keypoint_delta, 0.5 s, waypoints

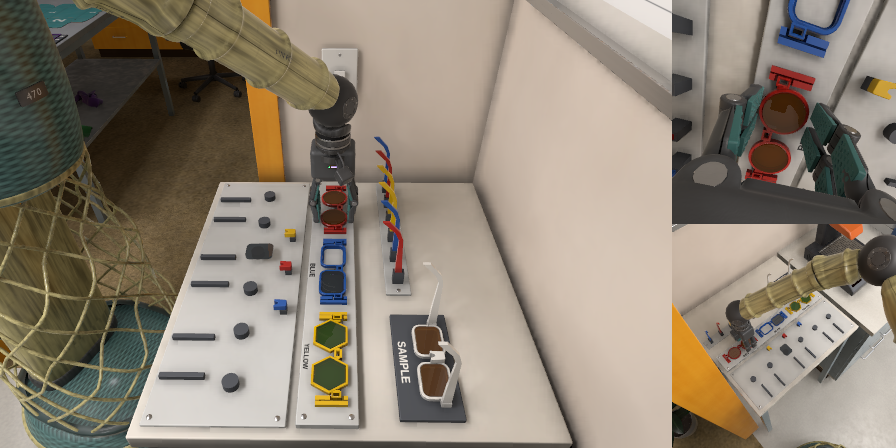R -6 558 723, 0 100 0, -100 0 2, 55. Base. Camera 592, 0 64 77, 100 0 0

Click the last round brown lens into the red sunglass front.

R500492500481500500519500499 B500500500
